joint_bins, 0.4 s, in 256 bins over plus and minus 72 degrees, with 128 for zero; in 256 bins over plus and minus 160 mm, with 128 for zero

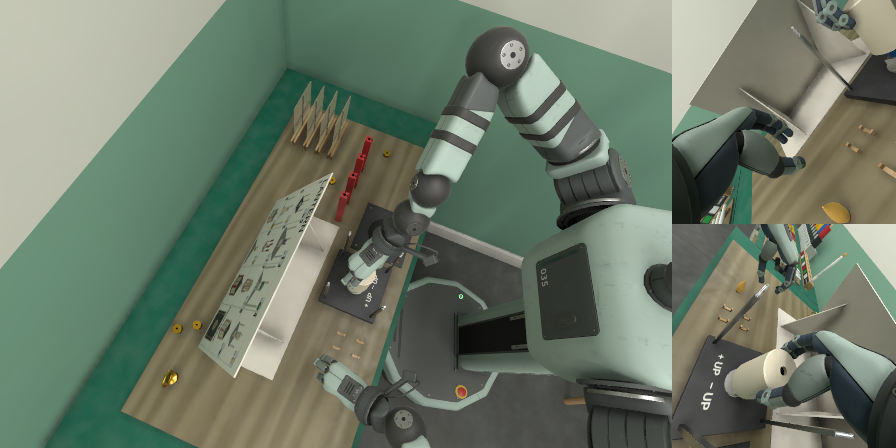R joints 122 24 46 121 25 15 -47, 446 -32 138, 0 -1 -100, 70 72 -1, 52, tips 13 4 105, 20 69 105, 5 69 105, -8 35 47. L joints 124 39 11 127 -20 35 -70, 486 172 110, 28 -13 -95, -86 41 -31, 30, tips 12 -18 105, 20 -60 106, 6 -60 106, -8 -34 55. Torso joints 726. Base. Camera 540 168 880, -2 -39 -92, -99 -14 8

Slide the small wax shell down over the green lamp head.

122 127 126 126 124 133 125 117 128 128 128 128 128 128 128 128 128 128 128 128 128 128 128 128 128 128 128 94 128 128 128 128 128 128 128 128 128 128 128 128 128 128 128 128
